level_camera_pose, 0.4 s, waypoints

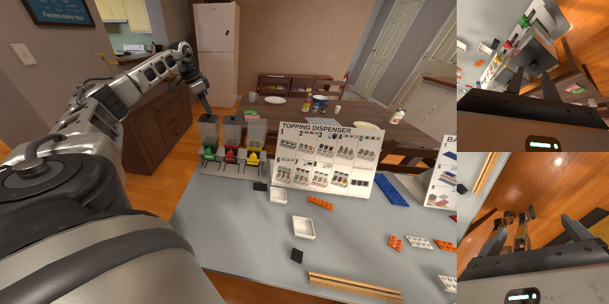R 347 319 -107, 0 100 0, 71 0 -71, 110. L -86 244 605, 32 94 13, -34 -1 94, 36. Base. Head 45 38. Camera 579, 0 61 79, 100 0 0
R587580223500600500571500429110 L479561401532594513466499594036 B500500500 E500500

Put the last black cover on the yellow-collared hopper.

L479556394530595509481496598036
